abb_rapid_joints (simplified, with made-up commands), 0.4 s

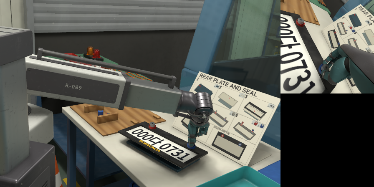R joints 63 79 156 36 -65 -73, 447 -538 878, 0 1 -100, 100 -1 0, 14, tips 14 34 122, 24 63 123, 6 63 123, -8 29 69, -16 30 60. Torso joints 703. Base. Camera -649 -539 1444, 92 19 -34, 22 -97 8
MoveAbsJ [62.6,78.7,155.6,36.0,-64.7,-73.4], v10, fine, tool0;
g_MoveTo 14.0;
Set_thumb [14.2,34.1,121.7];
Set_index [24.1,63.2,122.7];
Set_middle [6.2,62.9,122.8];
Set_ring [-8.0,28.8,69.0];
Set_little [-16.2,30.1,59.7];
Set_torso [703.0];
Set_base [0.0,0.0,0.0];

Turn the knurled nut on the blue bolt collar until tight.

MoveAbsJ [55.8,77.5,90.8,6.0,-41.1,-9.5], v800, fine, tool0;
g_MoveTo 0.4;
Set_thumb [17.4,47.2,116.7];
Set_index [22.6,55.7,120.9];
Set_middle [6.0,54.6,119.7];
Set_ring [-8.0,27.8,65.0];
Set_little [-16.2,30.1,57.7];
Set_base [-0.1,-0.1,0.0];
